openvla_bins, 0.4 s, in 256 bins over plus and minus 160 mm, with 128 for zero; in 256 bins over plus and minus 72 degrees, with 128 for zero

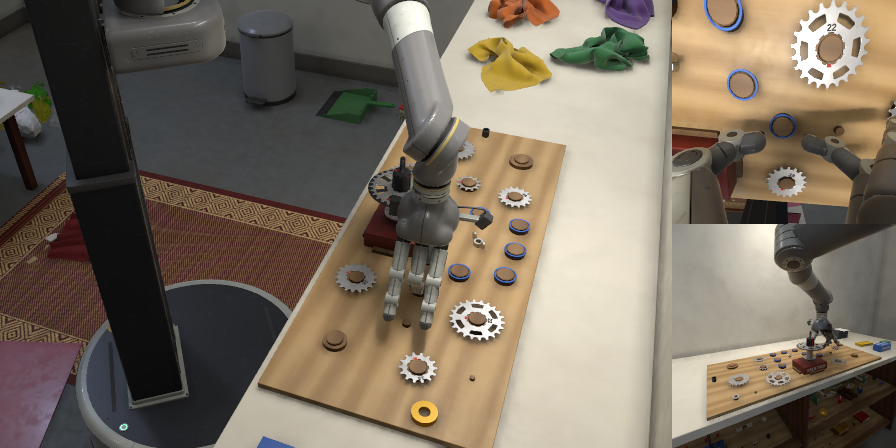R 152 86 1260, 0 77 64, -30 61 -73, 41, tips 0 -33 158, 30 124 157, 0 31 160, -30 124 158. Base. Camera 924, -1 -77 -64

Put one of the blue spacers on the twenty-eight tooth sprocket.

128 137 135 128 128 128 68 128 128 128 128 128 128 128 128 128 128 128 128 128 128 128
